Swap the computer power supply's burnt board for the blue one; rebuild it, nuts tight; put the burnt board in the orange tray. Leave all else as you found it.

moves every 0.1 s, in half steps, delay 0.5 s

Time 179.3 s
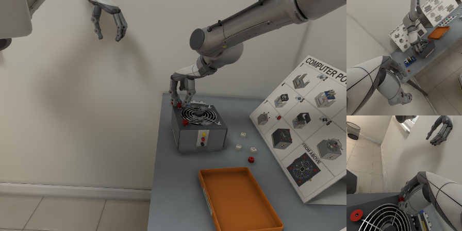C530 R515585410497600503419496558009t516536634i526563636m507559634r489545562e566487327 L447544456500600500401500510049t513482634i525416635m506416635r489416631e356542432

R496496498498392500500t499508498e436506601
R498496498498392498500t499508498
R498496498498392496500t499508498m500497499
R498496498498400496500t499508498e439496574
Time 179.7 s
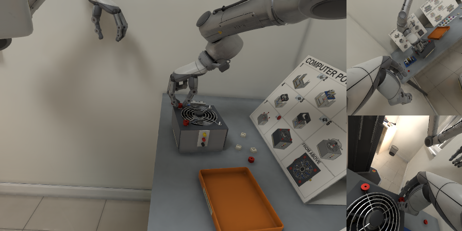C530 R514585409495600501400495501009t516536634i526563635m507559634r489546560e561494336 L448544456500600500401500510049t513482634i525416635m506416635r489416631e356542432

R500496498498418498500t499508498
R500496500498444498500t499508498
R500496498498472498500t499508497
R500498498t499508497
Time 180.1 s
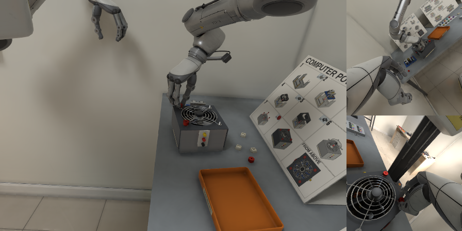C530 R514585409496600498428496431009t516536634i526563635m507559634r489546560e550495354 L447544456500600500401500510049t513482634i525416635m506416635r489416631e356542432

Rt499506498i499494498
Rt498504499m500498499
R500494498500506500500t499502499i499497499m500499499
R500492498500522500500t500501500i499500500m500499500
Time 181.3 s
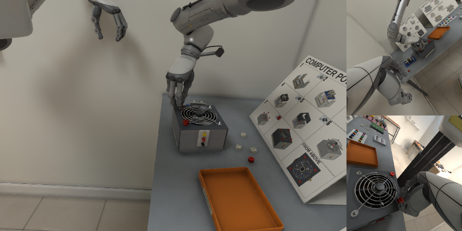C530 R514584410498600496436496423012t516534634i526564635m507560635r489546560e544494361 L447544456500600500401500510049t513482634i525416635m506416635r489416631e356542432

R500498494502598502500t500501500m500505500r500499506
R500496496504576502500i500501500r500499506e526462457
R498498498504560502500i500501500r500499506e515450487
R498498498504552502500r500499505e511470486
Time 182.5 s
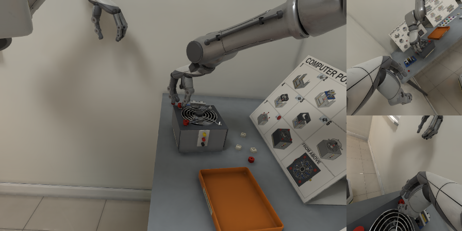C530 R514583410497600502440497580023t515531634i526570635m507570635r489544571e566492321 L447544456500600500401500510049t513482634i525416635m506416635r489416631e356542432

R498500498502610496500e399610530
R498500500500608496500
R498498500500608496500
R496500498498602496500e393562574
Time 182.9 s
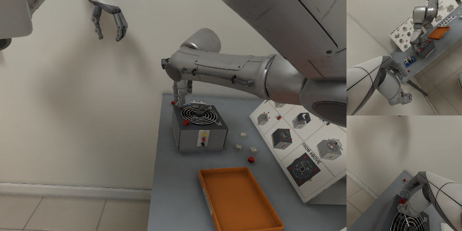C530 R514583410499600503497497600023t515531634i526570635m507570635r489544571e557521305 L447544456500600500401500510049t513482634i525416635m506416635r489416631e356542432

R494500496498566496500
hold
hold
hold
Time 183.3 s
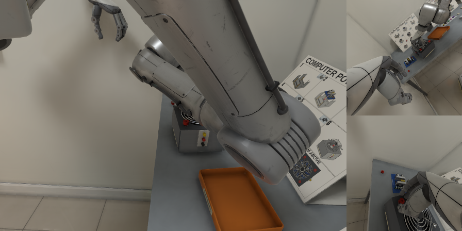C530 R515583410501600504568496573023t515531634i526570635m507570635r489544571e537544308 L447544456500600500401500510049t513482634i525416635m506416635r489416631e357542432

hold
hold
hold
R498500498
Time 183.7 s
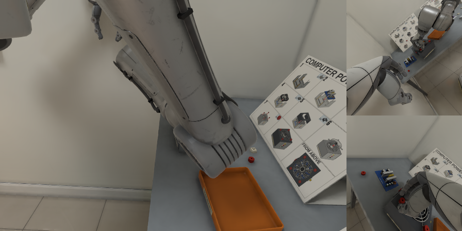C530 R514584410504600502591496542023t515531634i526570635m507570635r489544571e522553317 L447544456500600500401500510049t513482634i525416635m506416635r489416631e357542432

hold
hold
R500498498
hold
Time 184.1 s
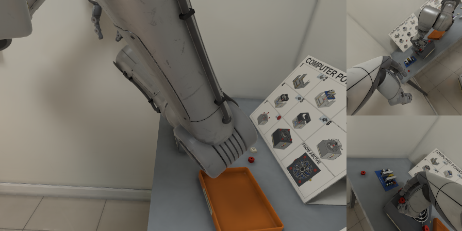C530 R514584410504600502591495542023t515531634i526570635m507570635r489544571e522553318 L447544456500600500401500510049t513482634i525416635m506416635r489416631e357542432

R500500498t500502500i500497500m500497500
R500502496500498500500t500503500i500495500m500496500
R500504496500496500500m500496500
R500502498500494500500t500503500i500495500m500496500
R500500498500492500500i500495500m500501500
R500498498500490500500t500503501i500495500m500501500
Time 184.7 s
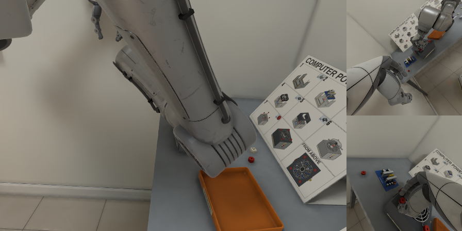C530 R514584410504600502591495542022t515531634i526570635m507569635r489544571e522553318 L447544456500600500401500510049t513482634i525416635m506416635r489416631e357542432

R500498496502476502500t500503501
R500498496502452502500t501504500i500500499e553472466
R502498496500428500500t500501500i499498500
R502498496500410500500t501506498i499495499m500497499r500500499e594434448
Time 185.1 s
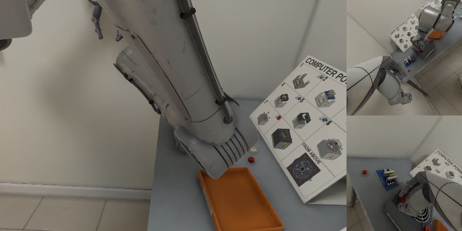C530 R514585410504600502589495545015t516534634i526564635m507566635r489544571e522552317 L447544456500600500401500510049t513482634i525416635m506416635r489416631e357542432

R504498496502400502500t501512496i498492498m500494498r500500497
R504498496502398502500t501516494i499492497m500493497
R504496498502398502500t501515495i499494498r500500497e597388484
R502496498500396502500t501514495m500492497r500500497
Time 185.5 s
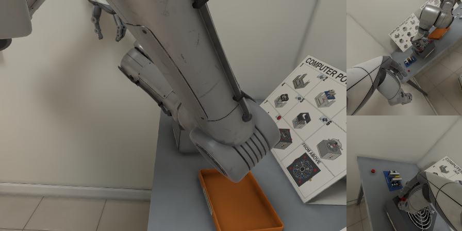C530 R514585410504600503576496565012t516537635i526562635m507568635r489544571e528550313 L447544456500600500401500510049t513482634i525416635m506416635r489416631e357542432

R502496500500398504500t501514496i499498499r500500497
R500494500500404504500t501513496r500500497
R500494500500414504500t501514495r500501497
R502494502500432504500t501514495m499492497r500501497
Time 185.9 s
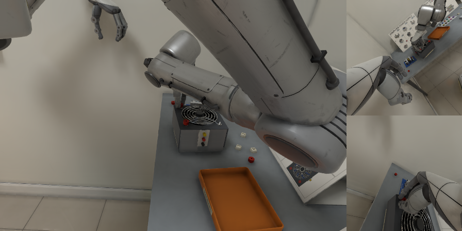C530 R513585409502600504515496599006t517539634i525557634m507566635r489544569e547535304 L447544456500600500401500510049t513482634i525416635m506416635r489416631e356542432

R506494504500450502500t500513495i500498499m499493497r500501497e499366612
R506494502500458500500t500511496r500501497e489426580
R500494500500456500500t500511496m500491496e489496536
R496496498498442500500t499510497r500501499
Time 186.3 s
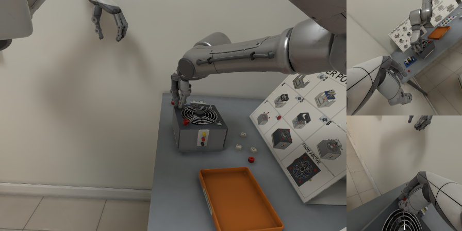C530 R513585409499600503447497585005t517539634i524555634m507566635r489544565e563507311 L448544456500600500401500510049t513482634i525416635m506416635r489416631e357542432

R496494498498420500500t500510497r500501499
R496494500498412502500t499510497
R496494502498422502500t499510497
R496494502498446500500t501511496i499497499m500495498
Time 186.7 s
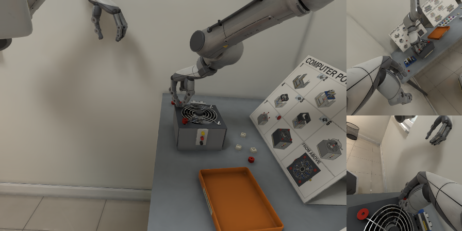C530 R515585410497600503420496560003t517542633i524553633m506567635r489545561e565482330 L447544456500600500401500510049t513482634i525416635m506416635r489416631e356542432

R496492500500474500500t500510496
R498490500500492500500t500510496i499496499m500498500
R500490498t500509497i499497499
R500490498t500508497
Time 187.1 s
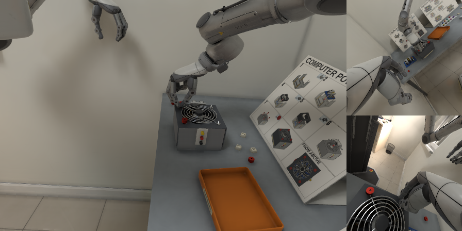C530 R514585409495600501401495510000t517543633i525554633m507562633r489546560e562492335 L448544456500600500401500510049t513482634i525416635m506416635r489416631e356542432

R500486498t499494502i501504501m500504503r500497511
R500480498t499495502i501503501e502484506
R500474498t499501500i500499500m500501501r500498508
R498476498t501510497i499495498m500496498r500501499
